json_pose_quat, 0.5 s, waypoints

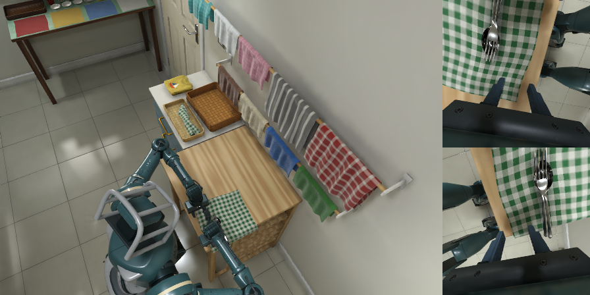R 315 -35 40, 5 8 -100, 100 -5 4, 48. L 328 129 42, 5 -9 -99, -100 6 -6, 48. Base. Camera 76 -468 1510, 30 50 -81, 88 -48 3
{"right": {"position": [0.315, -0.035, 0.040], "rotation": [0.013, -0.724, -0.689, -0.044], "gripper": 0.048}, "left": {"position": [0.328, 0.129, 0.042], "rotation": [0.012, 0.685, -0.726, 0.050], "gripper": 0.048}, "base": [0.000, 0.000, 0.000]}

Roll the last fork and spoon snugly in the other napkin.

{"right": {"position": [0.316, -0.030, 0.032], "rotation": [0.014, -0.723, -0.689, -0.045]}, "left": {"position": [0.327, 0.130, 0.034], "rotation": [0.012, 0.685, -0.727, 0.050]}}
